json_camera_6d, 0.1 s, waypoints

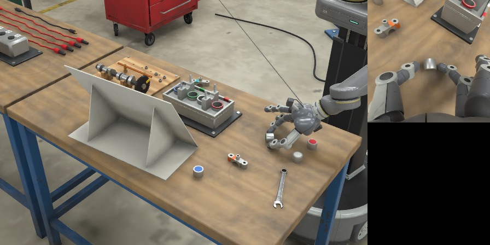R 303 49 1601, -70 47 54, 11 -68 73, 45, tips 0 -35 175, 30 114 166, 0 33 178, -30 117 164. Base. Camera 1803, -1 -81 -58
{"arm": {"position": [0.303, 0.049, 1.601], "rotation": [-0.709, -0.569, -0.416, 0.114, -0.675, 0.729], "gripper": 0.045, "thumb": [0.000, -0.035, 0.175], "index": [0.030, 0.114, 0.166], "middle": [0.000, 0.033, 0.178], "ring": [-0.030, 0.117, 0.164]}, "base": [0.000, 0.000, 0.000]}

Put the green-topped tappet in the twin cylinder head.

{"arm": {"position": [0.303, 0.051, 1.602], "rotation": [-0.715, -0.566, -0.410, 0.115, -0.674, 0.730], "gripper": 0.054, "thumb": [0.000, -0.044, 0.177], "index": [0.030, 0.123, 0.158], "middle": [0.000, 0.033, 0.178], "ring": [-0.030, 0.124, 0.158]}, "base": [0.000, 0.000, 0.000]}
